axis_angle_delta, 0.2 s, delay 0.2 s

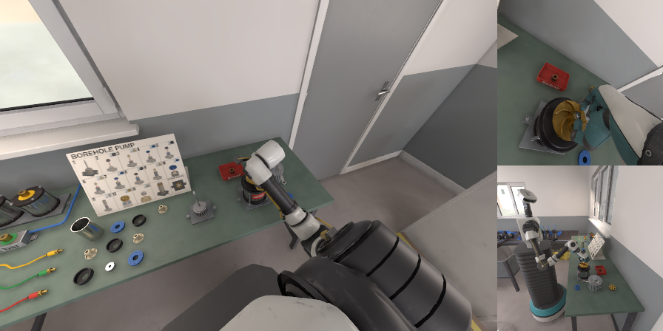R 440 -361 177, 0 1 -100, 90 -43 0, 10, tips 18 30 106, 18 65 108, 6 43 74, -10 40 66, -22 39 60. Base. Head -35 45. Camera 61 -51 716, 57 -40 -71, -57 -82 0

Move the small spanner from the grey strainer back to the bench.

position: 0.0 0.0 2.2; gripper: 1.0; thumb: 0.0 0.0 0.0; index: 0.0 0.0 0.0; middle: 0.0 0.0 0.0; ring: 0.0 0.0 0.0; little: 0.0 0.0 -0.1
base: 0.0 0.0 0.0
